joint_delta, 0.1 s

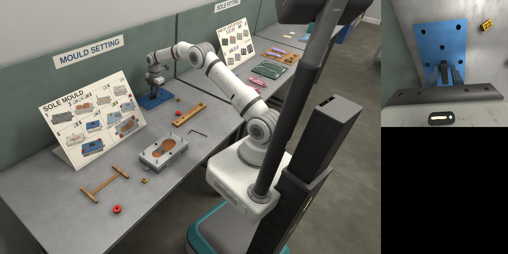R joints -3 62 56 0 61 -96, 772 43 42, 0 1 -100, -99 -15 0, 31. Torso joints 478. Base. Camera -323 750 885, 56 -52 -64, -64 -77 6

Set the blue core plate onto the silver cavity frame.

R500506500500492500500 B500500500
